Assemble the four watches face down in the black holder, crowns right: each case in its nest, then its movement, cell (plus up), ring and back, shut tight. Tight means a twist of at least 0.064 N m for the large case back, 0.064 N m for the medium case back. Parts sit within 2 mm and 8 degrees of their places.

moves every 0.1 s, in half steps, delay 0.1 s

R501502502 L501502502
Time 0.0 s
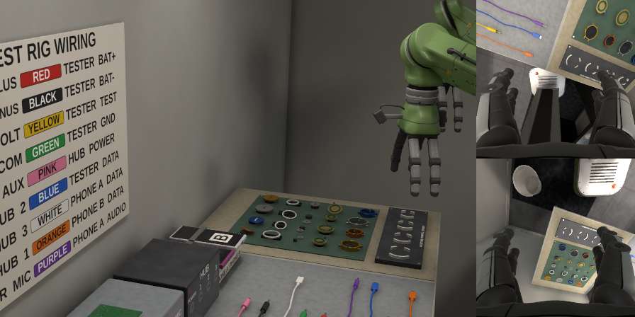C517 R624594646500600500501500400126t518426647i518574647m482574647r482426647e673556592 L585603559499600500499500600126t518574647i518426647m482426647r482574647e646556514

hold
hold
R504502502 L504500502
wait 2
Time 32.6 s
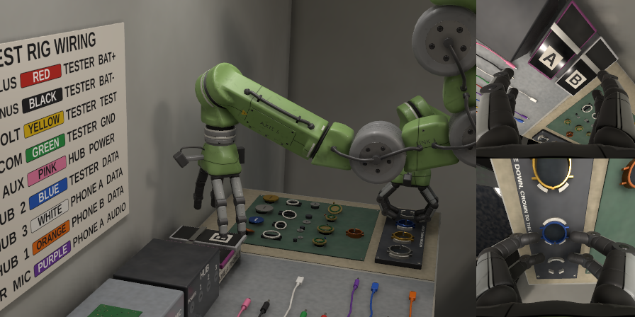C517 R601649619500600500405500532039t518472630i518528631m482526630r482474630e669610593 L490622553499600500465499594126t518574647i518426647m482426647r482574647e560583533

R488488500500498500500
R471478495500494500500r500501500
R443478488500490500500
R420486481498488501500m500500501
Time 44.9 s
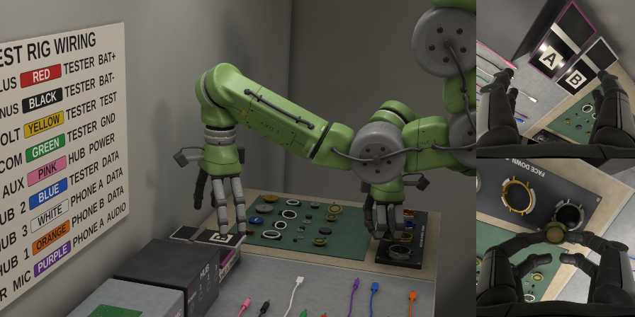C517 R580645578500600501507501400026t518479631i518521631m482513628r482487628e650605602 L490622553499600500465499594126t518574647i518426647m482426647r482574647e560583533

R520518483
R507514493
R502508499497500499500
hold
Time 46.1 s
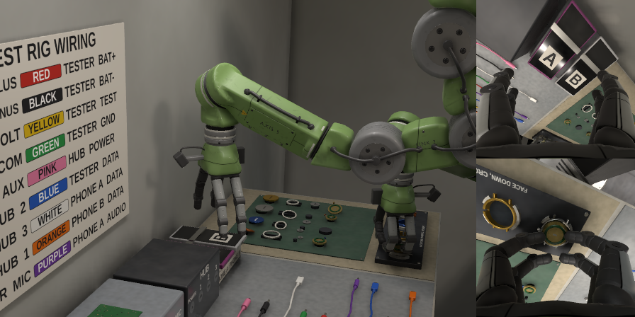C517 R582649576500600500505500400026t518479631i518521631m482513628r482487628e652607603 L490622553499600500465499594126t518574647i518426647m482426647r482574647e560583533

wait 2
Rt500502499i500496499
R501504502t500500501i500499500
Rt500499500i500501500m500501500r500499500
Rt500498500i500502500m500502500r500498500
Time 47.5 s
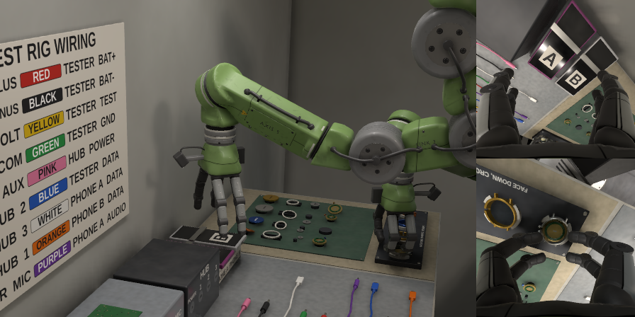C517 R582648576500600499506499400034t518475630i518525630m482523630r482476630e652606603 L490622553499600500465499594126t518574647i518426647m482426647r482574647e560583533

R483486546503476501500t500509497i500490496m500490496r500510496
R477488559504466500500t500501500i500498500m500498500r500502500
R473492573506460499500t500505499i500491497m500491497r500509497
R468496585505458497500t500496502i500504502m500504502r500496502
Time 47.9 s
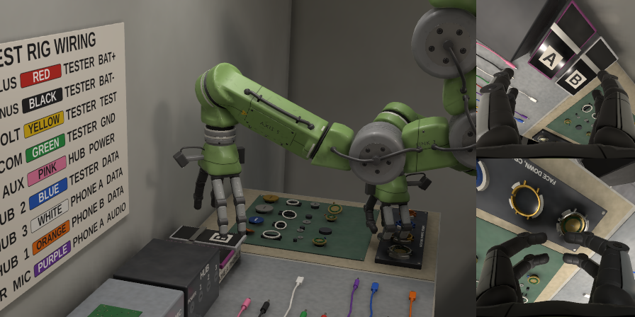C517 R578644586500600501526501403021t518481629i518519629m482518629r482482629e650602602 L490622553499600500465499594126t518574647i518426647m482426647r482574647e560583533

R469500590505458497500m500504502r500496502
R469500590505456497500
R468502588506456499500
R467504591505456497500
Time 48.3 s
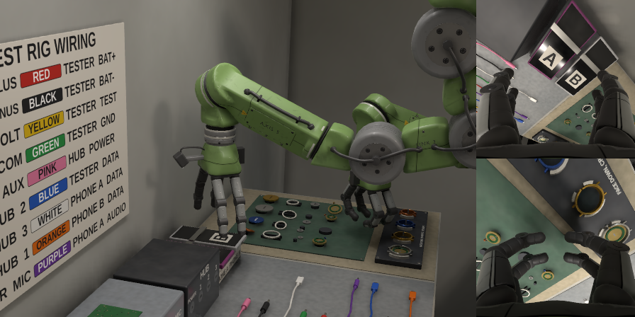C517 R572644604502600505554503416027t518478630i518522630m482521630r482479630e645599601 L490622553499600500465499594126t518574647i518426647m482426647r482574647e560583533

R468508593505456497500r500499500
R470510592505456497500
R472514588505456497500
R473516582505456497500
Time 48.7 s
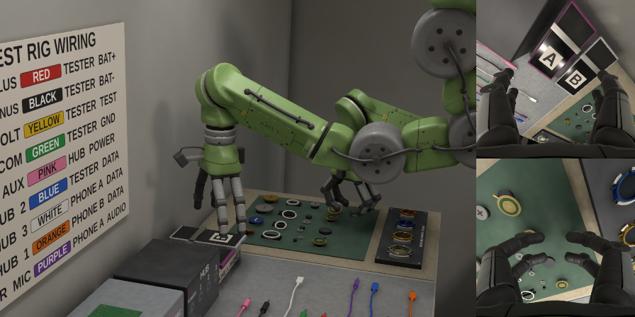C517 R565645623503600508578503437028t518478630i518522630m482521631r482478631e637597604 L490622553499600500465499594126t518574647i518426647m482426647r482574647e560583533

R477520569505460497500
R483520553505466497500
R489520532503476498500
R494518518502486499500
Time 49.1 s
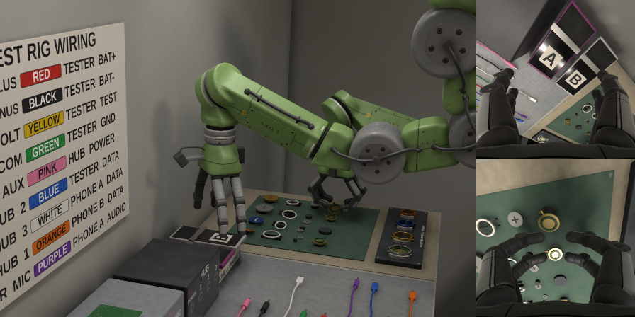C517 R561648636503599511592501461028t518478630i518522630m482521631r482478631e632597606 L490622554499600500465499594126t518574647i518426647m482426647r482574647e560583533

R498512508
hold
hold
hold
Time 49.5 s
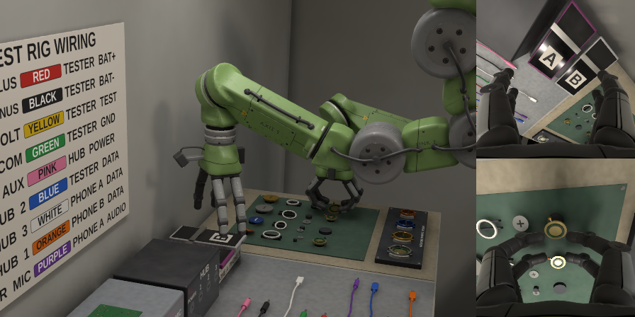C517 R561650637503599512593501464028t518478630i518522630m482521631r482478631e631597607 L490622553499600500465499594126t518574647i518426647m482426647r482574647e560583533

R498508501508500490500
R497512499514500484500
R498514501512500488500
R500514504504502495500
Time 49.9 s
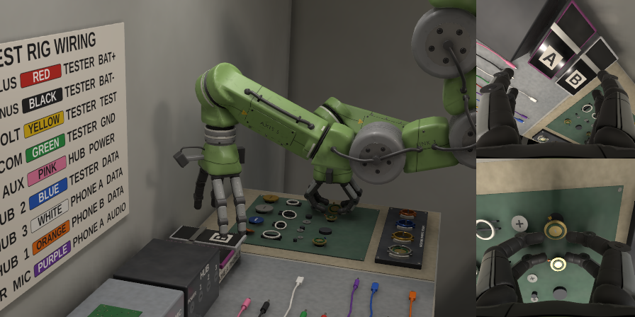C517 R561651637510598518593497464028t518478630i518522630m482521631r482478631e629597606 L490622553499600500465499594126t518574647i518426647m482426647r482574647e560583533

R503514505
R501512506
hold
hold
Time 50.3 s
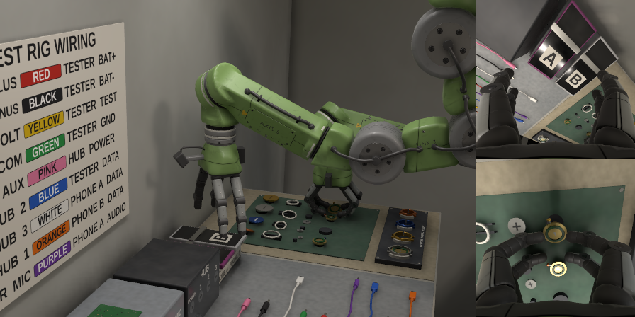C517 R561653638511598519593496464028t518478630i518522630m482521631r482478631e628597607 L490622554499600500465499594126t518574647i518426647m482426647r482574647e560583533

hold
Rt500503500i500498500m500497500r500503500
Rt500506500i500496500m500495500r500505500
hold
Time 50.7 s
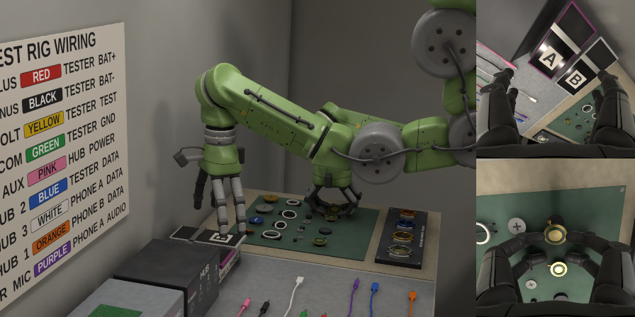C517 R561653638511598519593497464024t518480630i518521630m482519631r482480631e628597607 L490622553499600500465499594126t518574647i518426647m482426647r482574647e560583533

Ri500496500r500504500
Rt500499499i500498499m500499499r500501499
Rt500501498i500495498m500496498r500504498
Ri500495497
R502496503t500504499i500494498m500495499r500504499
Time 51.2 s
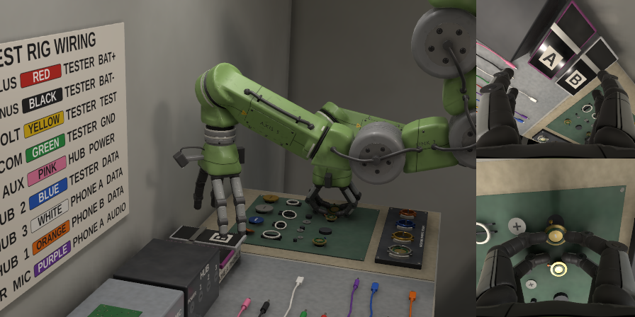C517 R561653638511598519593497464022t518481630i518519630m482515629r482485629e628597606 L490622553499600500465499594126t518574647i518426647m482426647r482574647e560583533

R501490502m500497499r500503499
R499492503
R499498503i500494498
Rm500499500
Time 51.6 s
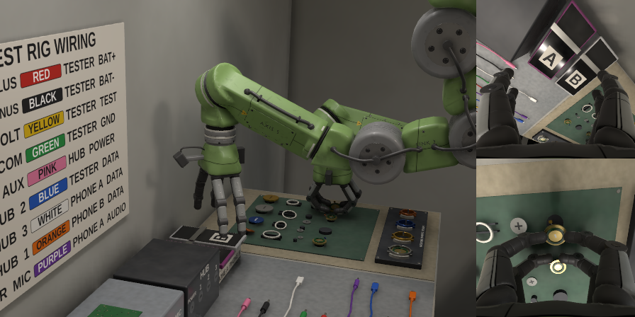C517 R561651638511598519593497464021t518481631i518519631m482512628r482488628e628597606 L490622553499600500465499594126t518574647i518426647m482426647r482574647e560583533

hold
R501502502
R506492494498502501500
R511482484495504503500
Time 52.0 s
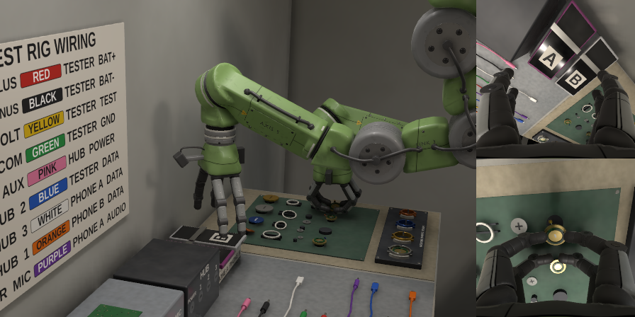C517 R562650637511598518593497463021t518481631i518519631m482511628r482488628e629596606 L490622554499600500465499594126t518574647i518426647m482426647r482574647e560583533

R522478467491506505500m500501500
R533480454491508508500i500495498
R542484439489510509500r500499501
R547488431486512508500
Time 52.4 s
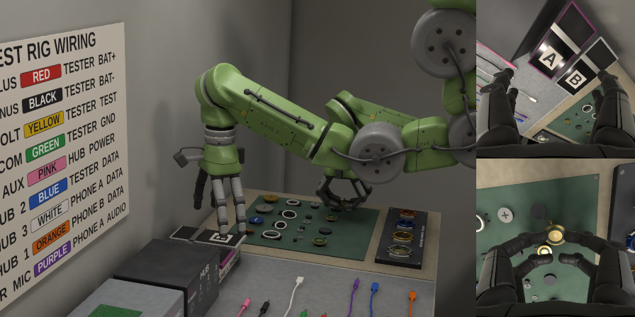C517 R568645627506599512591500458021t518481631i518519631m482512628r482488628e638596603 L490622553499600500465499594126t518574647i518426647m482426647r482574647e560583533

R549492427486514508500t500503498
R550494425486514508500
R551498423485512507500
R553502425484512508500
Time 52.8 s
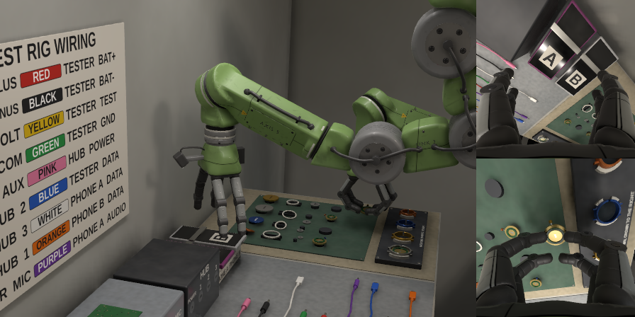C517 R578643611500600503586502450021t518481631i518519631m482512628r482487629e653597601 L490622553499600500465499594126t518574647i518426647m482426647r482574647e560583533

R551506426484512508500
R548510433485512507500
R539512445487512506500
R530514458487510506500
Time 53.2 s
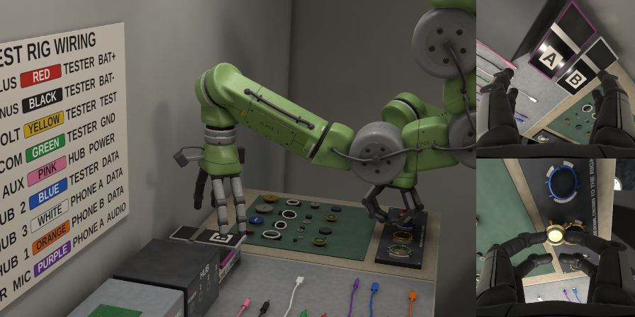C517 R588644596494600494582501442021t518481631i518519631m482512628r482487629e667600601 L490622553499600500465499594126t518574647i518426647m482426647r482574647e560583533

R518514472490506504500
R510514486494504501500
R502510496
R500506500497500499500
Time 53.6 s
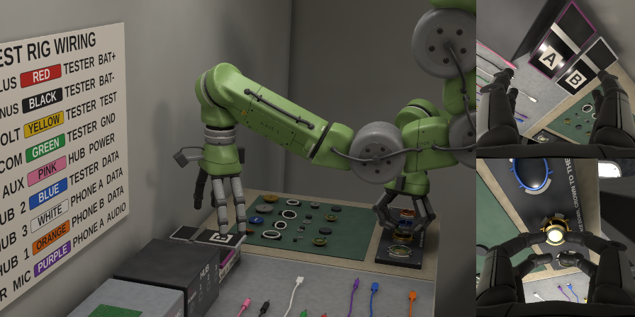C517 R591646592492599489579500439021t518481631i518519631m482512628r482487629e671601602 L490622553499600500465499594126t518574647i518426647m482426647r482574647e560583533

hold
hold
R501504506500494500500
R504508507502488499500
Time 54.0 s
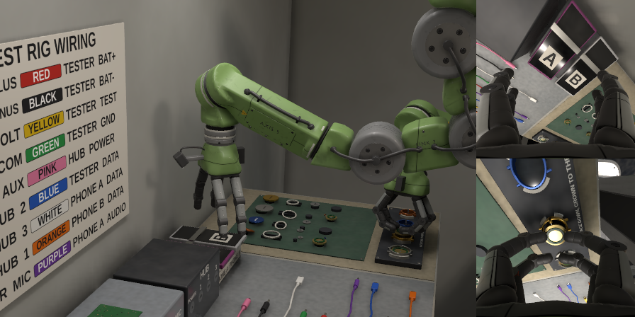C517 R591646592492599489581500441021t518481631i518519631m482512628r482487629e671601602 L490622553499600500465499594126t518574647i518426647m482426647r482574647e560583533

R503510505
R500510504
R499510503
R499508503
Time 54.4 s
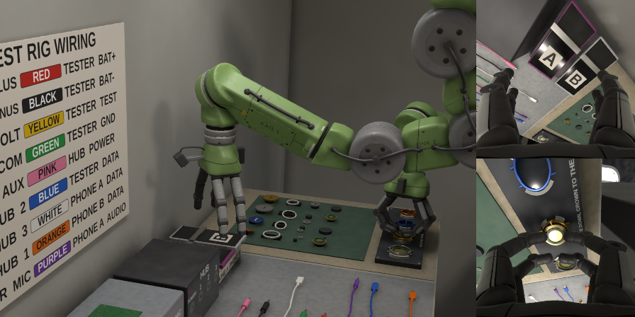C517 R591648592493599489583500444021t518481631i518519631m482512628r482487629e671601602 L490622553499600500465499594126t518574647i518426647m482426647r482574647e560583533

R499506503
hold
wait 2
R501504502t500502499i500497499
Rt500501500i500499500
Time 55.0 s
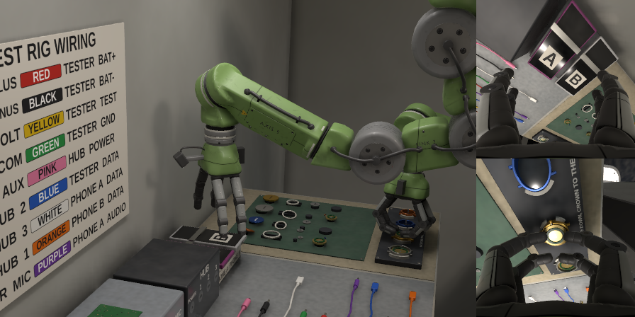C517 R591648592493599489583500444021t518481631i518519631m482512628r482487629e671601602 L490622553499600500465499594126t518574647i518426647m482426647r482574647e560583533

R499504503t500499500i500501500m500501500r500499500
Rt500498500i500502500m500502500r500498500
R499498503t500497500i500503500m500503500r500497500
R499492503t500496500i500505500m500508501r500492501
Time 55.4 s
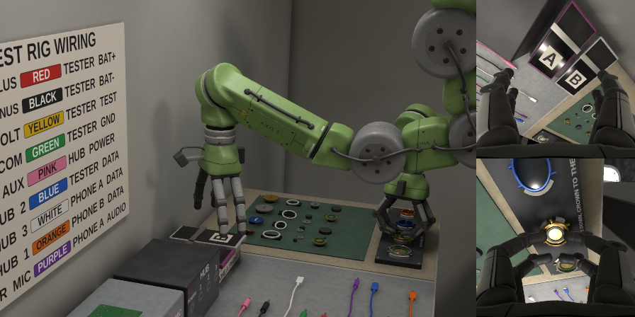C517 R591649592493599489583500444023t518481631i518519631m482513628r482487629e671601602 L490622553499600500465499594126t518574647i518426647m482426647r482574647e560583533

Ri500502500m500508502
R500500504t500499500m500507502r500494501
hold
hold
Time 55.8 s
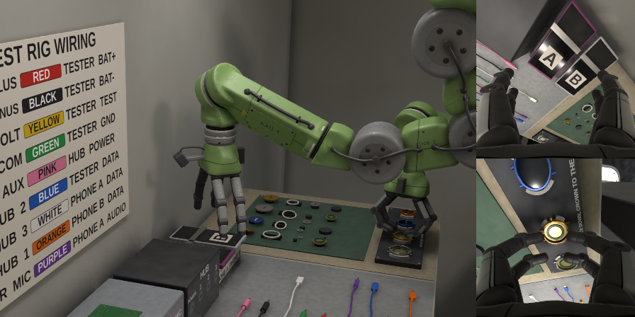C517 R591647592493599489583500444029t518477631i518523631m482521630r482479630e671601602 L490622553499600500465499594126t518574647i518426647m482426647r482574647e560583533

R488492500t500503499i500497499m500499500r500501500
R474484500502500499500
R451484497503500498500t500502500i500498500
R432488497503500498500i500499500
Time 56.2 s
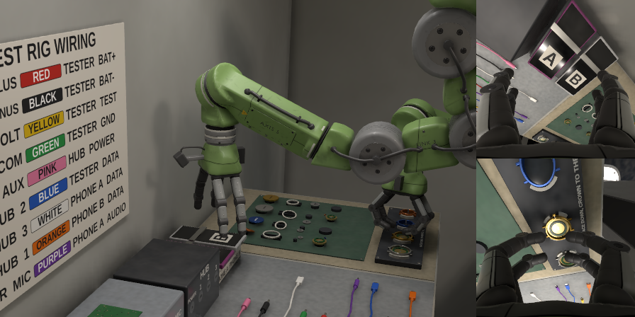C517 R588645592493599490583500444025t518480630i518521630m482521630r482479630e664601602 L490622553499600500465499594126t518574647i518426647m482426647r482574647e560583533

R416492493504500495500
R406496492504500495500
R401500493505500497500
R400504494506500499500
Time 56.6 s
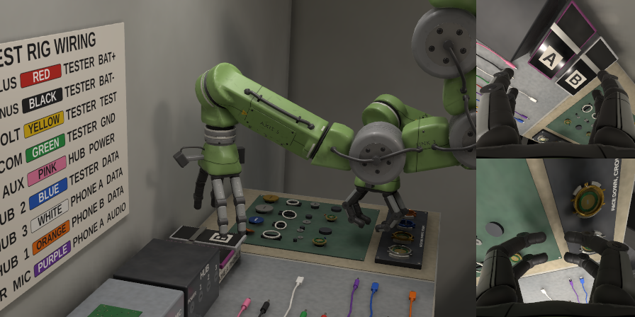C517 R570643590497600493583499444024t518480631i518520631m482520630r482480630e643601601 L490622553499600500465499594126t518574647i518426647m482426647r482574647e560583533

R403510494506500499500
R410514495506500499500
R424518495504500500500
R444522497503500498500
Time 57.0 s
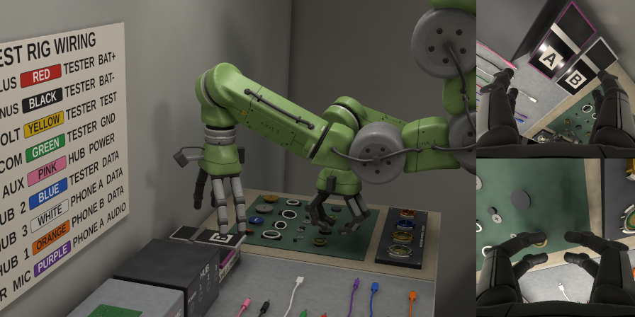C517 R552645588499600498583499444024t518480631i518520631m482520630r482480630e627599599 L490622553499600500465499594126t518574647i518426647m482426647r482574647e560583533

R467522499
R484520501501500502500
hold
R499506503
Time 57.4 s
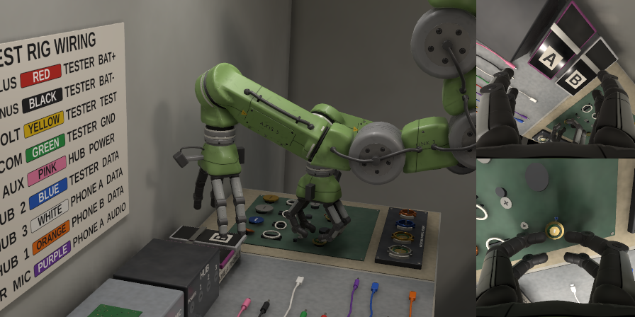C517 R544649587500600500583500444024t518480631i518520631m482520630r482480630e619599598 L490622553499600500465499594126t518574647i518426647m482426647r482574647e560583533

hold
hold
R499512503
R499518503
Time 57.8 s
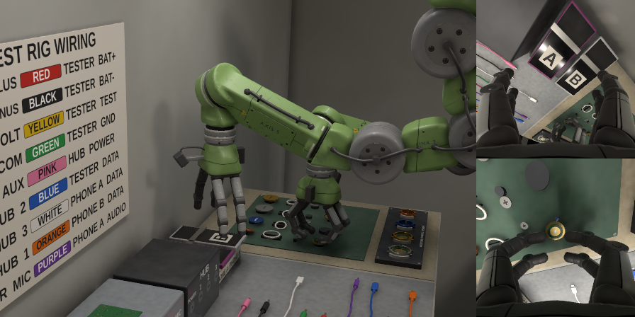C517 R543649587500600500583500444024t518480631i518520631m482520630r482480630e619600598 L490622553499600500465499594126t518574647i518426647m482426647r482574647e560583533

R500518504
R499514503
hold
hold
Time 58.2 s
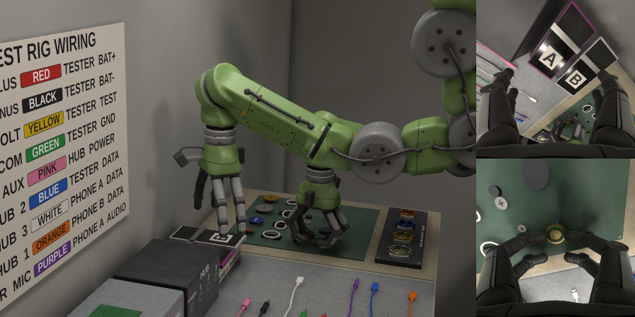C517 R543652588500600500583500444024t518480631i518520631m482520630r482480630e619600598 L490622553499600500465499594126t518574647i518426647m482426647r482574647e560583533

hold
Rt500505500i500495500m500495500r500504501
hold
Ri500495500r500505500
Rt500499500i500499500m500499500r500501500
Rt500501498i500496498m500498499r500503498
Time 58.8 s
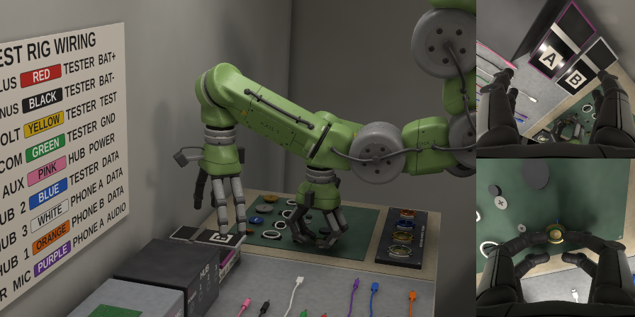C517 R543652588500600500583500444018t518483631i518518631m482516630r482484631e619600598 L490622553499600500465499594126t518574647i518426647m482426647r482574647e560583533

Rt500502498i500494497m500496498r500504498
R500500504
R500490504t500504498i500494497m500496498r500504498
R505482504500498500500t500505498r500503499
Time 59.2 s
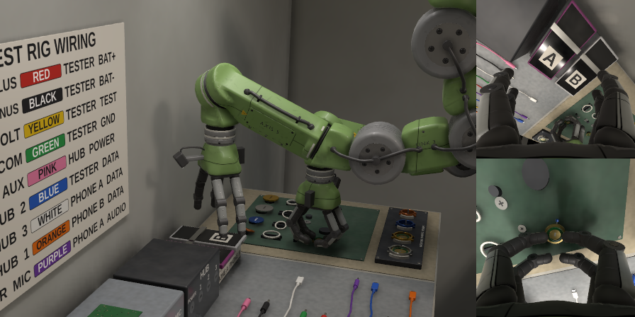C517 R543651588500600500583500444018t518482631i518517631m482512628r482488629e619600598 L490622553499600500465499594126t518574647i518426647m482426647r482574647e560583533

R514478508500496500500i500493498m500498500
R533478515500492500500
R551480522500488500500
R570484530499484498500
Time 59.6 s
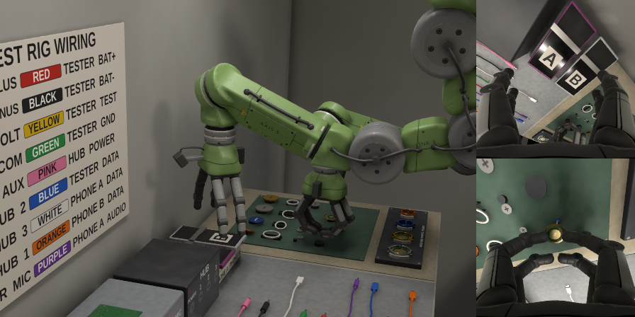C517 R550646590499600500586501448018t518483631i518517631m482510628r482490628e625599599 L490622553499600500465499594126t518574647i518426647m482426647r482574647e560583533

R585488535501480497500
R592492539501480497500
R595498540501480497500
R595502540499480498500
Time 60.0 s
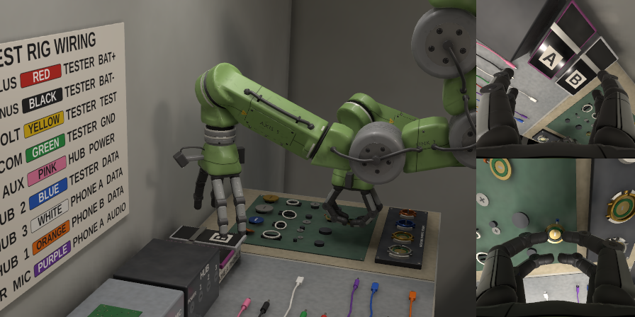C517 R568643598500600500592500461018t518483631i518517632m482510628r482490628e643599601 L490622553499600500465499594126t518574647i518426647m482426647r482574647e560583533

R595504540500480500500
R594508541502480499500
R592510539501480497500
R580514535501482497500e575494484
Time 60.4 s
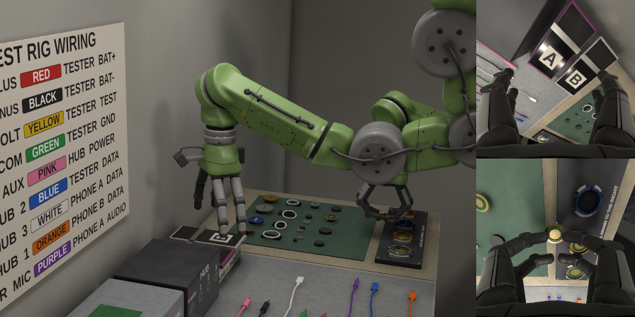C517 R588644606499600500597501475018t518483631i518517632m482510628r482490628e664597600 L490622553499600500465499594126t518574647i518426647m482426647r482574647e560583533

R566518527501484497500
R546518521501488497500
R527516514502492499500
R511514507500496500500
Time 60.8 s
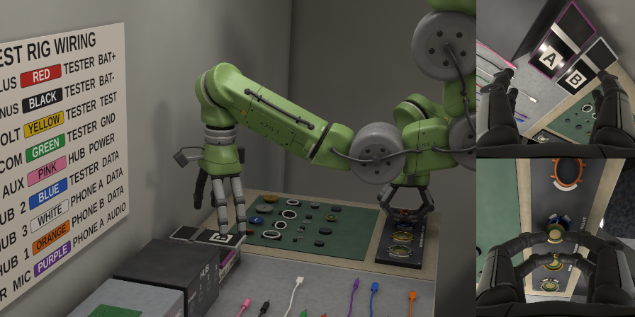C517 R599646610500600500599500484018t518483631i518517632m482510628r482490628e673596596 L490622553499600500465499594126t518574647i518426647m482426647r482574647e560584533

R505510504500498500500
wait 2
R499502503
R499504503
R499508503
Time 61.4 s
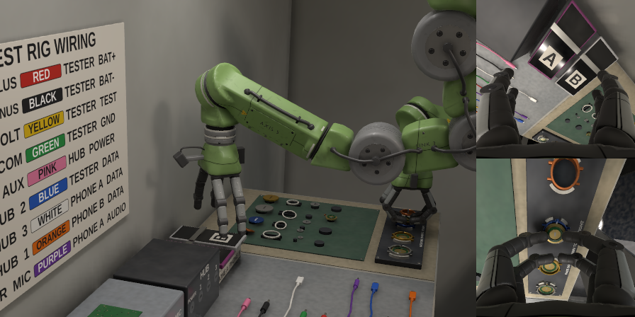C517 R599647610500600500599500485018t518483631i518517632m482510628r482490628e674596596 L490622553499600500465499594126t518574647i518426647m482426647r482574647e560584533

R501510502499500498500t500504498i500493496
R501510502
R499508503
hold
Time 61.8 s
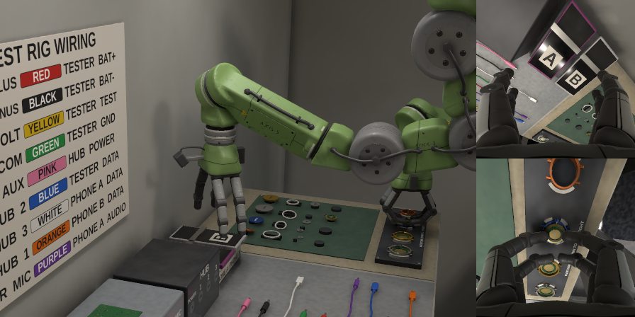C517 R599649610501600500599499485018t518482631i518516631m482510628r482490628e674596596 L490622553499600500465499594126t518574647i518426647m482426647r482574647e560584533

hold
hold
R499504503t500502499i500496498
Rt500501500i500499500
Rt500499500i500501500m500501500r500499500
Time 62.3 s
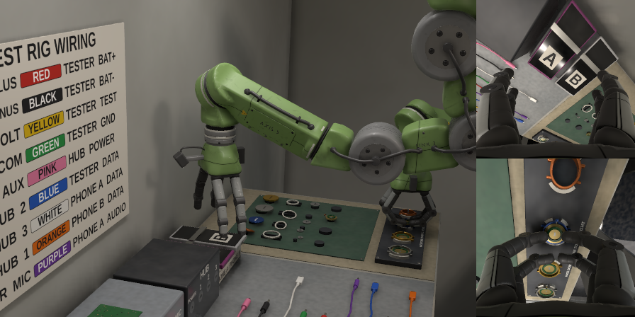C517 R599649610501600500599499485018t518482632i518516631m482510628r482490628e674597596 L490622553499600500465499594126t518574647i518426647m482426647r482574647e560584533

Rt500498500i500502500m500502500r500498500
R501498502t500497500i500503500m500503500r500497500
R501494502t500496499i500505500m500508501r500492501
R499494503t500498499i500503500m500508502r500492502
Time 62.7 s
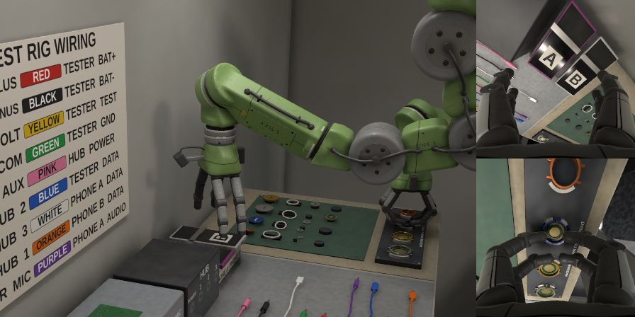C517 R599648610501600500599499485023t518480632i518519631m482513629r482487628e674596596 L490622553499600500465499594126t518574647i518426647m482426647r482574647e560584533

hold
hold
Rt500501500r500498501
R498502504t500504500i500497500m500499501r500501501
R486492508t500506498i500494497m500495498r500505498
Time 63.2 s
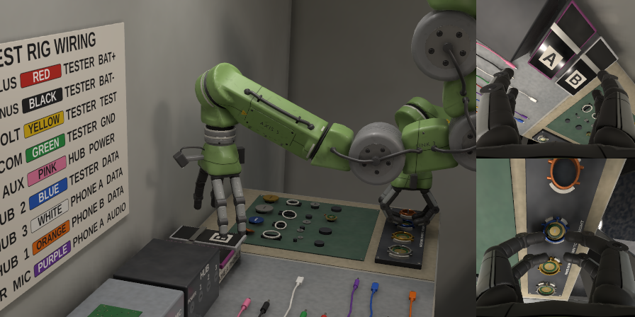C517 R599648610501600500599499485025t518479631i518521631m482519630r482480630e673596596 L490622553499600500465499594126t518574647i518426647m482426647r482574647e560584533

R470484512t500502500i500498499m500498500r500502500
R446484519t500504498i500493497m500493497r500506497
R427488526t500499501i500501501m500501501r500499501
R408492533
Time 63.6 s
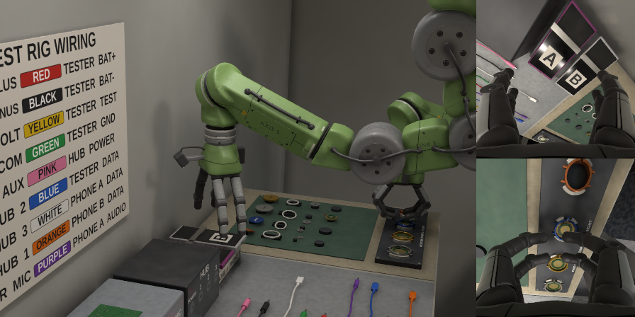C517 R591645612501600500599499485015t518484629i518515629m482515629r482484629e662597598 L490622553499600500465499594126t518574647i518426647m482426647r482574647e560584533

R396498536
R393506536
R399510534
R416516531500500504500
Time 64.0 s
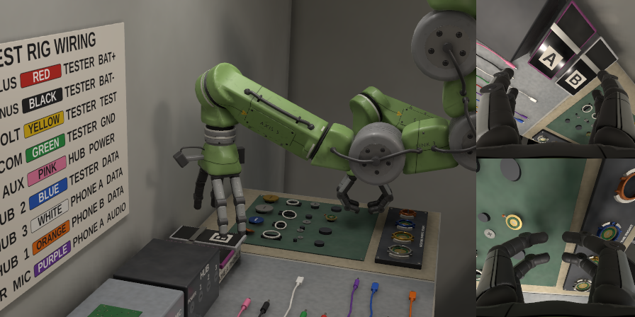C517 R570644619502600500599498485019t518482631i518517630m482517630r482483630e639598603 L490622554499600500465499594126t518574647i518426647m482426647r482574647e560584533

R437522523
R462524514
R481522507
hold
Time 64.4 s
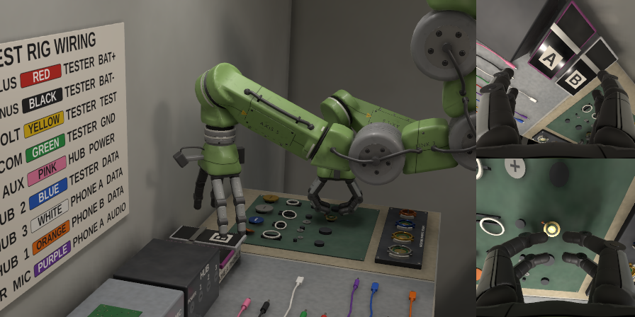C517 R558647623500600500599500485019t518482631i518517630m482517630r482482630e631599605 L490622554499600500465499594126t518574647i518426647m482426647r482574647e560584533

R499508503
hold
R499504503
R499504503
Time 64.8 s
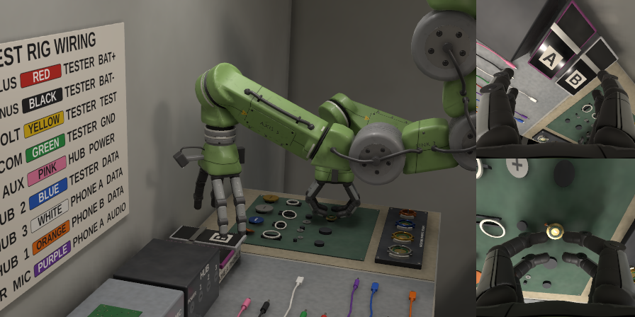C517 R557649623500600500599500485019t518482631i518517630m482517630r482482630e631599605 L490622553499600500465499594126t518574647i518426647m482426647r482574647e560584533

R499510503
R501516502
R501516502
R499514503
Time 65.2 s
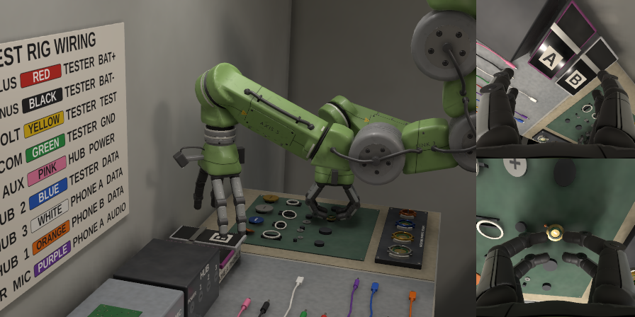C517 R557651623500600500599500485019t518482631i518517630m482517630r482482630e631600605 L490622553499600500465499594126t518574647i518426647m482426647r482574647e560584533

hold
hold
hold
Rt500505500i500495500m500495500r500504500
hold
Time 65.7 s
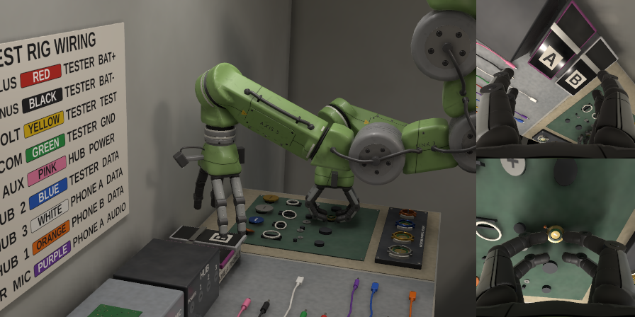C517 R557652623500600500599500485019t518482631i518517630m482517630r482483630e631600605 L490622553499600500465499594126t518574647i518426647m482426647r482574647e560584533

Rt500505500i500495500m500495500r500505500
Rt500500499i500498499m500499499r500501500
Rt500502498i500495497m500497498r500503498
Rt500502497i500494496
